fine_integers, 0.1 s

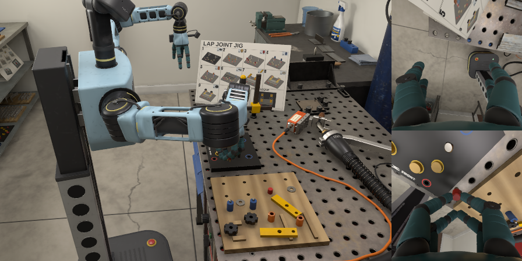R 401 -170 77, -18 -13 -97, 53 -85 1, 10, tips 18 -13 130, 19 13 131, -19 7 128, -19 -5 128. L 387 418 207, 0 0 -100, 0 -100 0, 112, tips 19 66 131, 19 -66 131, -19 -66 131, -19 66 131. Base. Camera 47 -1071 777, 22 82 -53, 96 -27 -1
40089,-16966,7710,29342,8411,-3258,1000,1848,-1340,13023,1857,1279,13057,-1857,654,12772,-1857,-484,12786,38724,41766,20716,31414,-1,-38,11170,1855,6607,13105,1857,-6614,13101,-1857,-6614,13101,-1857,6609,13103,0,0,0

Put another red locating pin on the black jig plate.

39819,-11670,7869,28237,11273,-3073,0,1848,-159,12533,1857,-685,12160,-1857,-408,12263,-1857,560,12272,38725,41765,20715,31407,1,-15,11170,1856,6607,13106,1857,-6614,13101,-1857,-6614,13101,-1857,6609,13103,-11,0,0
